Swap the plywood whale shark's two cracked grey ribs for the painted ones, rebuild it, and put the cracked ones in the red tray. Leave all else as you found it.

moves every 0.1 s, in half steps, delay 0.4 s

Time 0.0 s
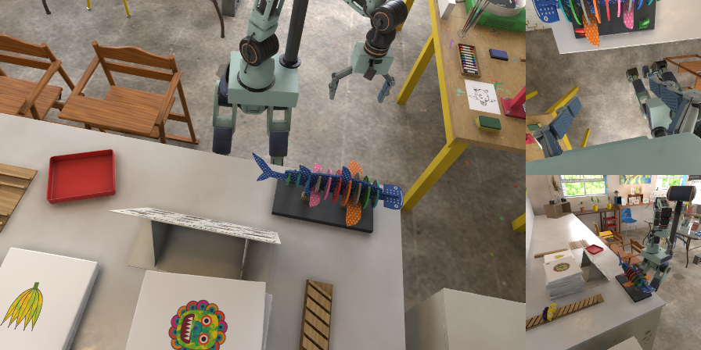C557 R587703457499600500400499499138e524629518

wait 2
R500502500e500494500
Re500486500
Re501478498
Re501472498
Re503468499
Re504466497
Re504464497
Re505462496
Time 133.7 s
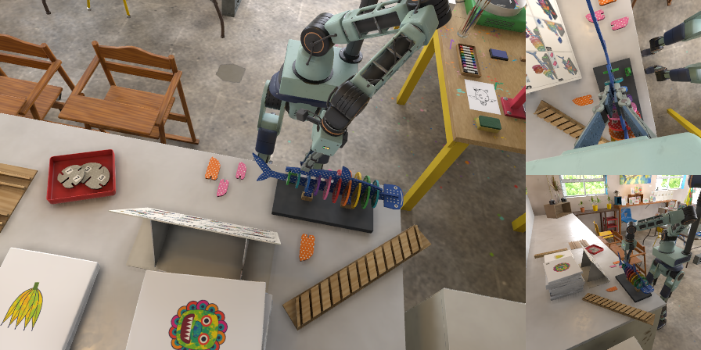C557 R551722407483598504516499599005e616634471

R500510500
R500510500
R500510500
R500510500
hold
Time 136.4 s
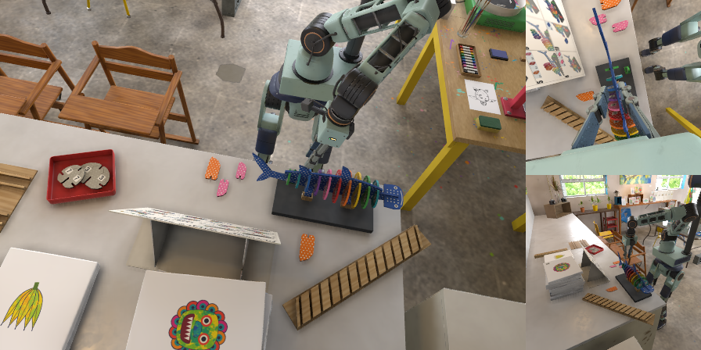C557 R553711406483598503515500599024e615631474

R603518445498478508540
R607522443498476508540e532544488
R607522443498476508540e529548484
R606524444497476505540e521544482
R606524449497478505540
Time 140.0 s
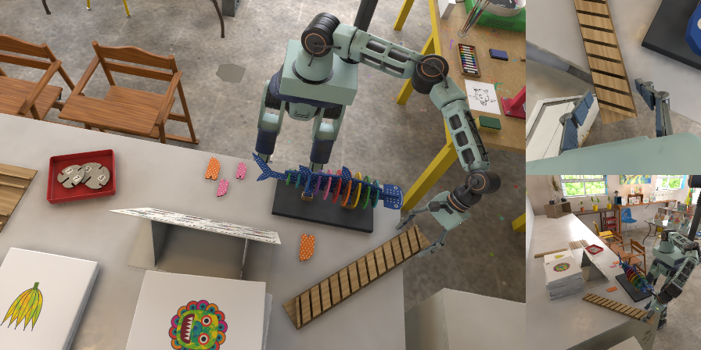C557 R641766372463591479449499586091e639685468

hold
R500496500
R500494500
R500494500
R500496500500500500500
hold
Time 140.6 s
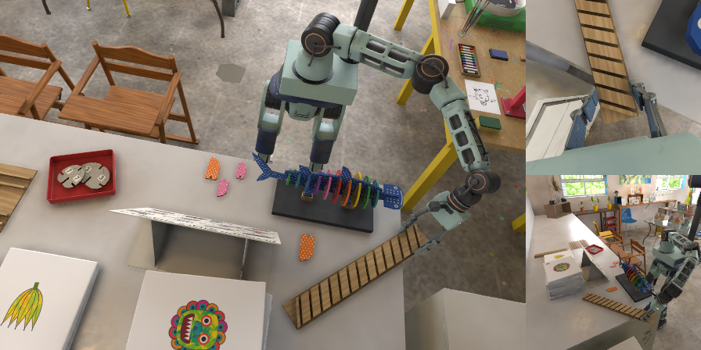C557 R641766372463591479449499586067e639685468

hold
R496498498
R494498494500498500500
R488498489500496500500
R484498484500494500500
R479496479500490500500
R475498475500490500500
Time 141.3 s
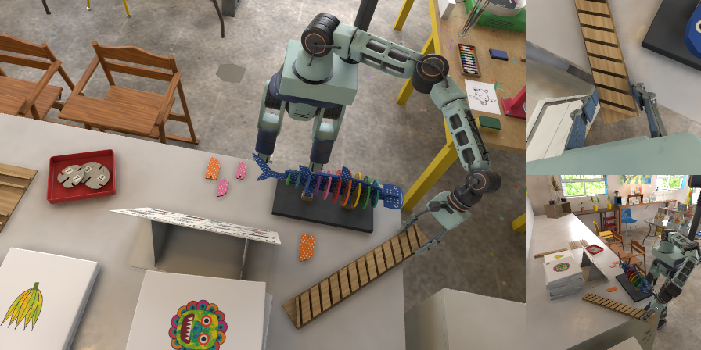C557 R640766372464591479449499586067e639684468

R468498471499490502500
R463500468499488502500
R459498463499486502500e488494484
R454498463499484502500e489496483
R449496460499482502500e487494482
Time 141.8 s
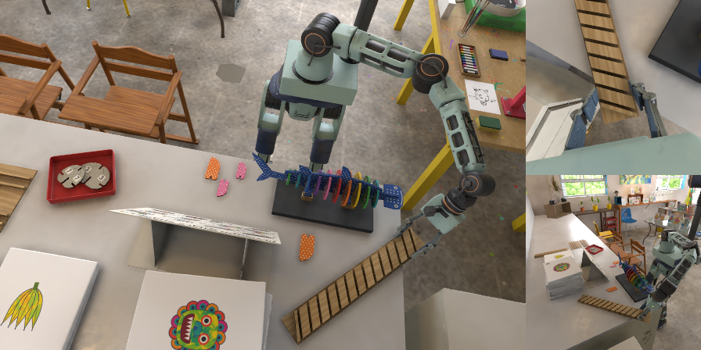C557 R635765367466591477443499582067e638682466

R443496459499482502500
R441498458499482502500
R438498459499482502500
R438498459499480502500
R435498460499480502500
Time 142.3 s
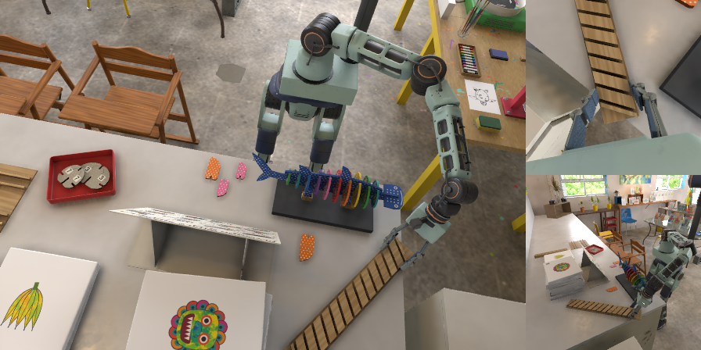C557 R623766357469591472431499573067e634680461

R431498460499478502500
R431496460499480502500
R431496460499480502500
R434498462500482500500e452490462
R435498464500482500500e452492467
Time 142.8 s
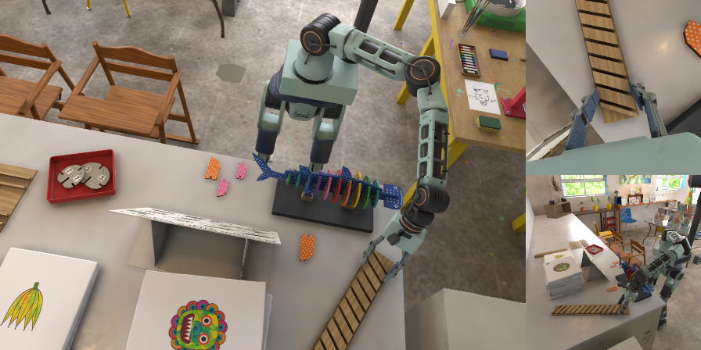C557 R606766346476591466418499557067e626675453

R437498465499482502500e449492468
R440498467499484502500e448494469
R442498468499486502500e451498473
R446498473497486501500e455500473
R453498474497488501500e456502476
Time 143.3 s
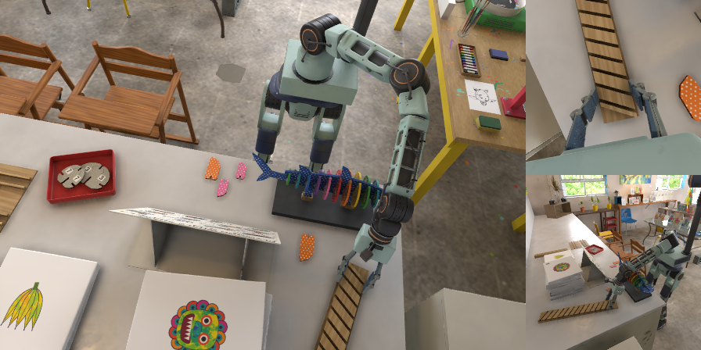C557 R587766335484591462408499538067e612670443

R460498478497490501500e465506481
R465498481497492501500
R470500484497494501500
R475500486497496501500
R484502491497496501500
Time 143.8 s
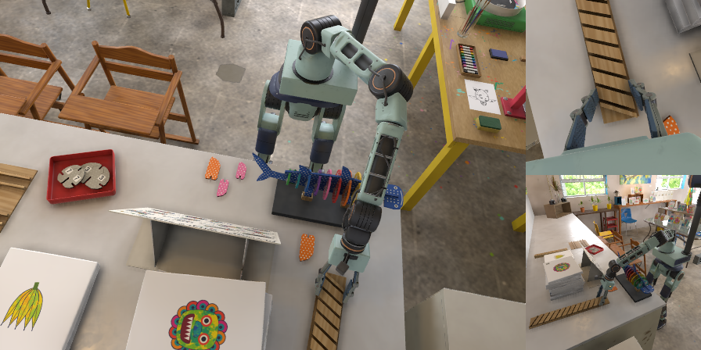C557 R572766327490591460403499523067e597669435

R489502494
R496502498500500500500
hold
hold
R499500502503498499522
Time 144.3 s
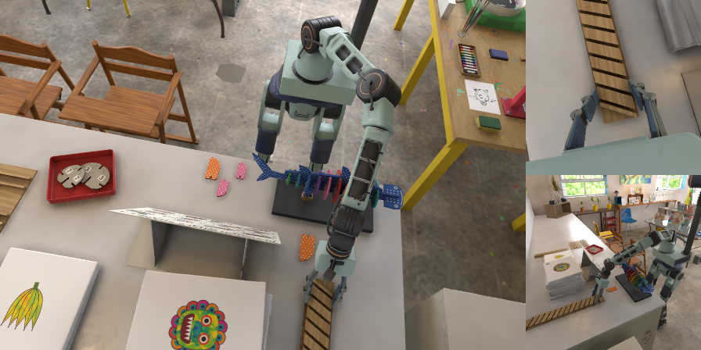C557 R564766323492591458401499516067e589671432

hold
hold
hold
R500498500
R500486500
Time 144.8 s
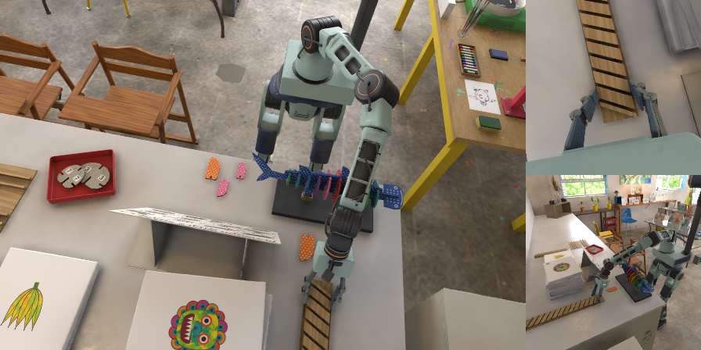C557 R563766323493591459401500515073e589672431

R500468500500502500467
R500448509507502499500
R496438523515502497500
R489448553531502494500
R485468585545504493500
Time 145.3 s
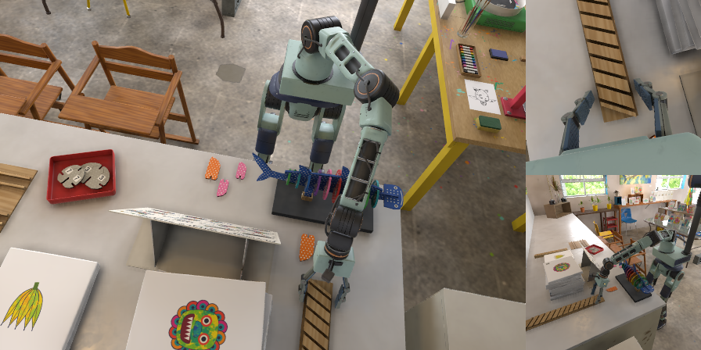C557 R563764323493591459401500515090e588671431

R481492608550504493500
R480512615543504492500e493492501
R482524607528502495500
R485528594
R489522569
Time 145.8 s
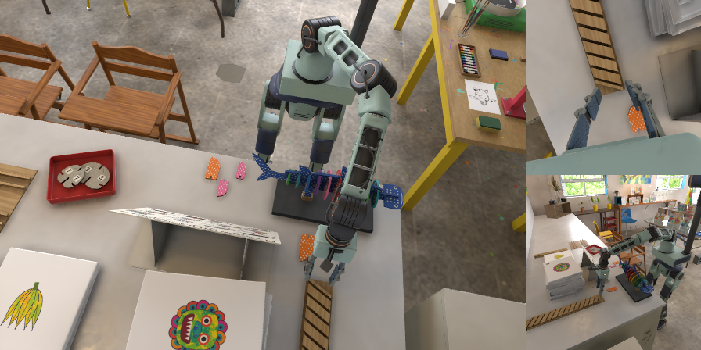C557 R561752337497599484402500518057e584665432

R493514542
R498508517
R499504506
hold
hold
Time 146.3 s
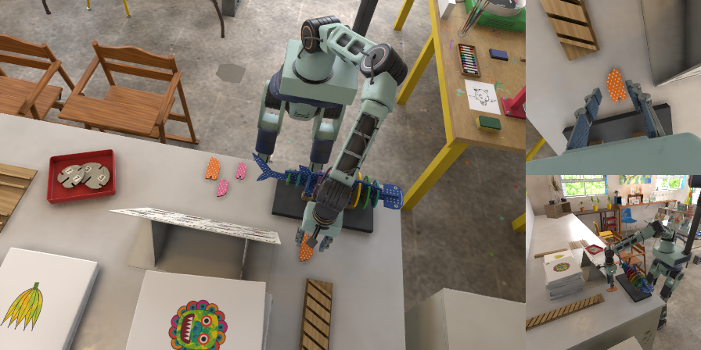C557 R558757362500600499402500519057e588656437

R500510500
R500522500500498500500
R502538501500496500500
R502546501500496500500
R500538500
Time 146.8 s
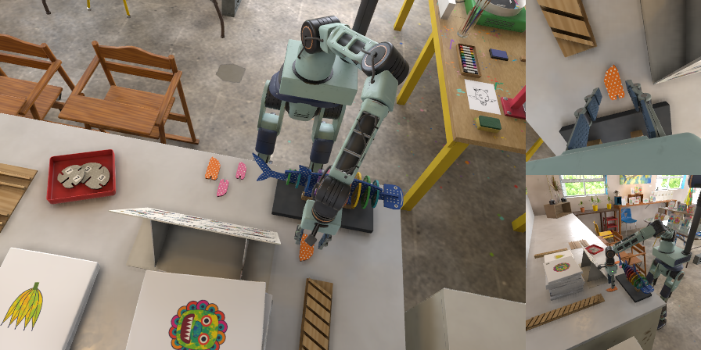C557 R557758363500600500402500519057e589655437

R500526500
R500512500
R500504500
hold
hold
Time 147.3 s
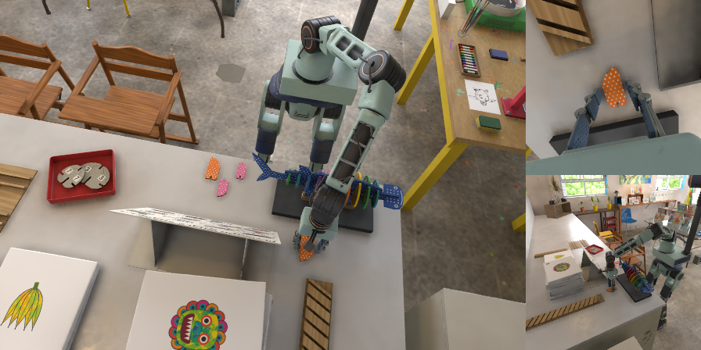C557 R558769363500600500401500517057e588660435

R500502500500500500473
hold
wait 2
R500502500
hold
hold
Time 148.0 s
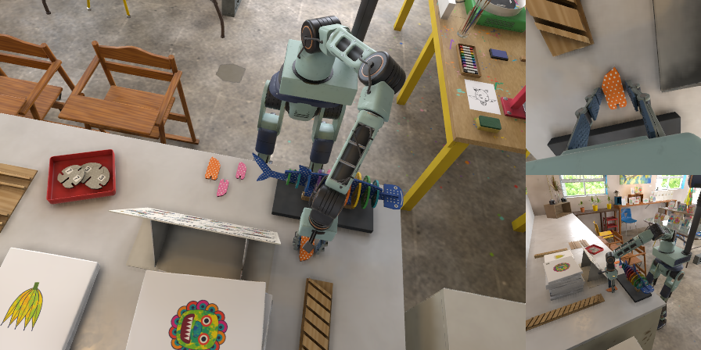C557 R558769363500600500401500516050e588660435

hold
R502488501
R510470503e512484511
R534448512e529468525
R563436523e544454540
R582430529499500502500
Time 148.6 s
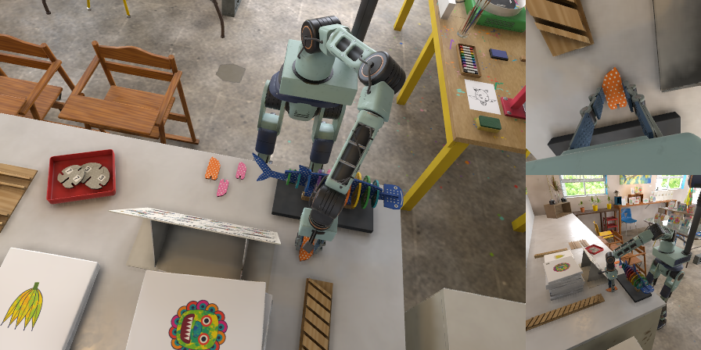C557 R558769363500600500401500517041e588660435

R591428534
R585432533500500500500
R574442527500500500500
R551460519
R533476511
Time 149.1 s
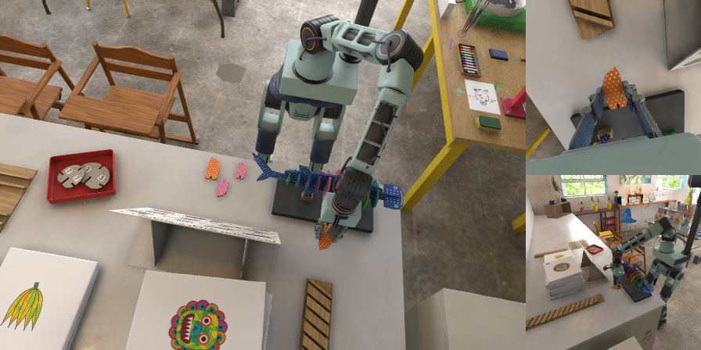C557 R573753368499600498401500517041e598650443

R513490505
R504496500
hold
hold
hold
